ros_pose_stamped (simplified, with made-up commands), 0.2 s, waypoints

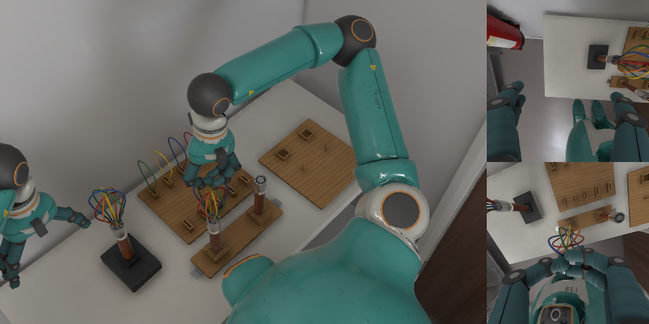R 344 -99 321, -1 5 -100, -25 -97 -4, 0, tips 0 -7 129, 12 4 130, -12 3 130. L 430 209 352, 2 1 -100, 0 -100 -1, 126, tips 0 75 145, 12 -74 147, -12 -74 147. Base. Camera -105 275 1155, 42 -43 -80, -72 -70 0
right_pose: {position: {x: 0.3441, y: -0.0993, z: 0.3214}, orientation: {x: -0.991, y: 0.128, z: 0.007, w: 0.022}}
right_gripper: {position: 0.0000}
right_thumb: {thumb_x: 0.0000, thumb_y: -0.0069, thumb_z: 0.1290}
right_index: {index_x: 0.0115, index_y: 0.0036, index_z: 0.1304}
right_middle: {middle_x: -0.0115, middle_y: 0.0026, middle_z: 0.1298}
left_pose: {position: {x: 0.4301, y: 0.2089, z: 0.3519}, orientation: {x: -1.000, y: 0.000, z: -0.008, w: 0.004}}
left_gripper: {position: 0.1261}
left_thumb: {thumb_x: 0.0000, thumb_y: 0.0751, thumb_z: 0.1454}
left_index: {index_x: 0.0115, index_y: -0.0740, index_z: 0.1466}
left_middle: {middle_x: -0.0115, middle_y: -0.0740, middle_z: 0.1466}
base: {forward: 0.0000, left: 0.0000, turn_left: 0.000}

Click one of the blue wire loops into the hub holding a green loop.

right_pose: {position: {x: 0.3434, y: -0.0999, z: 0.3164}, orientation: {x: -0.991, y: 0.128, z: 0.007, w: 0.022}}
right_thumb: {thumb_x: 0.0000, thumb_y: -0.0044, thumb_z: 0.1273}
right_index: {index_x: 0.0115, index_y: 0.0009, index_z: 0.1292}
right_middle: {middle_x: -0.0115, middle_y: 0.0019, middle_z: 0.1289}
left_pose: {position: {x: 0.4301, y: 0.2090, z: 0.3518}, orientation: {x: -1.000, y: 0.000, z: -0.008, w: 0.005}}
base: {forward: -0.0001, left: -0.0002, turn_left: 0.000}
